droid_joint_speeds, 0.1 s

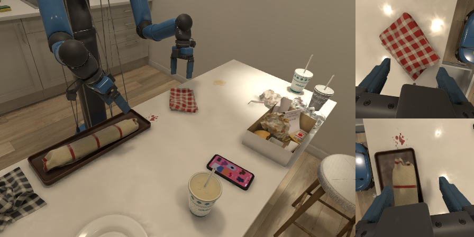R joints 17 31 83 30 -108 -99, 623 -272 1076, 19 44 -88, 98 -1 21, 94. L joints -7 18 101 9 -105 -84, 566 127 1042, 21 -17 -96, -97 5 -22, 94. Torso joints 808. Base. Camera 1194 -635 1560, -49 61 -63, 73 68 9

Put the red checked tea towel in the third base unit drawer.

[0.00, 0.00, 0.01, 0.00, 0.00, 0.00, 0.00, -0.12, 0.10, -0.11, -0.14, 0.07, 0.65, 0.00, 0.000, 0.000, 0.000, 0.00]
